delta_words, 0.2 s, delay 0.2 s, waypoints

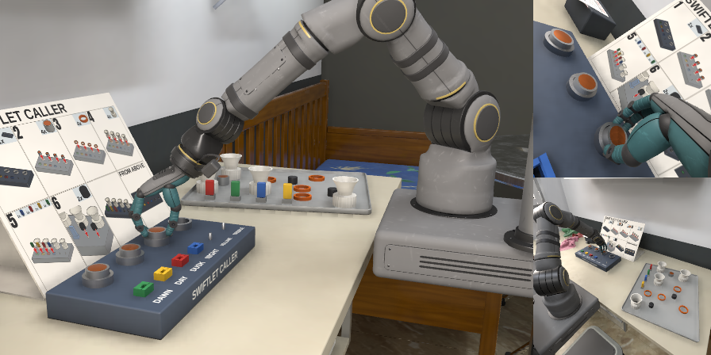R -183 331 945, -1 100 0, -100 -1 -3, 27, tips 12 19 104, 21 58 105, 4 59 105. Base. Camera 395, 0 24 97, 100 -1 0

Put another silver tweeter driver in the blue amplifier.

R up 1 away 1 tipaway 0 open 5t500498500i500503500m500503500 B500500500
